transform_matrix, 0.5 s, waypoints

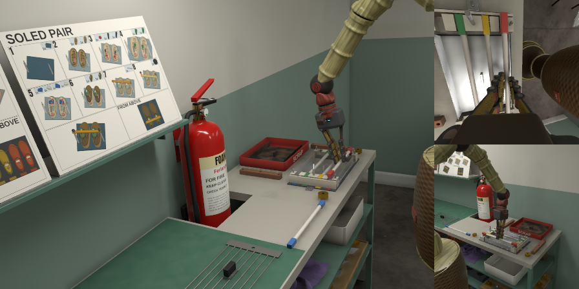R 416 -238 65, -22 8 -97, -92 30 23, 11. Base. Camera 462 1263 645, 25 -91 -32, -97 -23 -9
matrix: -0.310 -0.925 -0.222 0.416 -0.951 0.301 0.075 -0.238 -0.003 0.234 -0.972 0.065; gripper: 0.011
base: 0.000 0.000 0.000

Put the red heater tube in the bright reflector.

matrix: -0.318 -0.922 -0.221 0.416 -0.948 0.311 0.070 -0.238 0.005 0.232 -0.973 0.058; gripper: 0.007
